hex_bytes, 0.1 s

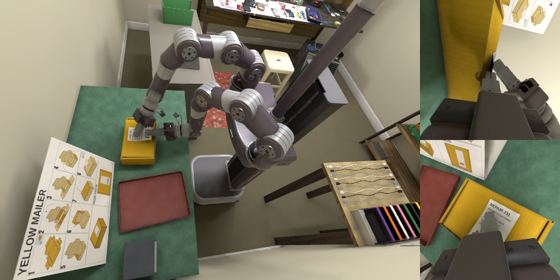R -184 854 482, -36 79 -50, -72 11 68, 0. L -121 860 499, -97 21 -9, -21 -98 -3, 0. Base. Camera 946, 18 85 49, 98 -21 0

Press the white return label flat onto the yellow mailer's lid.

800800800800800800FF4800800800800800800FFE800800800
